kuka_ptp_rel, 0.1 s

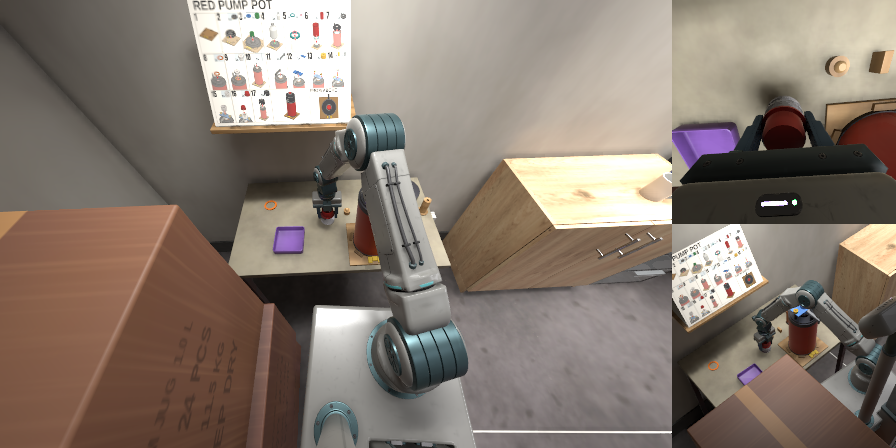R joints -16 54 9 92 -11 36 25, 576 210 769, -1 1 -100, 8 -100 -1, 57. Torso joints 511. Base. Head 2 54. Camera -3 153 1512, 58 2 -81, 4 -100 0

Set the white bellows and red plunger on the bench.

PTP_REL {A1 -0.14, A2 0.98, A3 -0.17, A4 -0.44, A5 -0.05, A6 -0.55, A7 0.03}
GRIP(53.9)
